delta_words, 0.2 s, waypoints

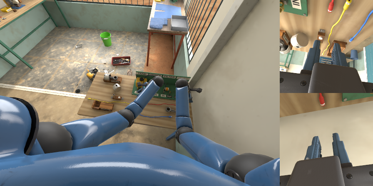R 399 742 392, 57 82 -7, 13 0 99, 26. L -9 741 443, -57 82 7, -12 1 -99, 26. Base. Camera 888, 0 85 52, 100 0 0

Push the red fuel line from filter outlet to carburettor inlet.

R down 2 tipaway 0 L down 2 near 1 tipaway 0 B500500500
